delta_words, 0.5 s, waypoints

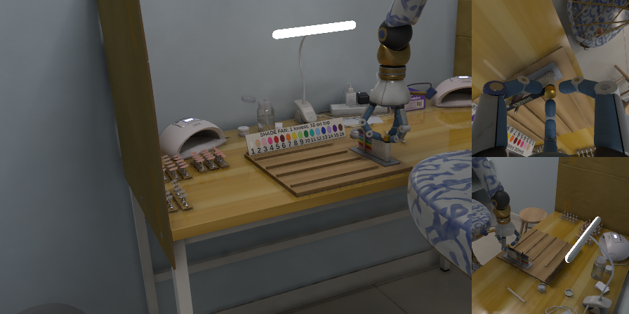R 334 405 1206, -5 100 0, -64 -3 -77, 29, tips 0 -22 132, 20 12 132, -19 11 132. Base. Camera 477, -2 33 94, 100 8 0

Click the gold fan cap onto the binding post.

R left 2 up 54 near 2 open 1t500500500i500499500m500500499 B500500500
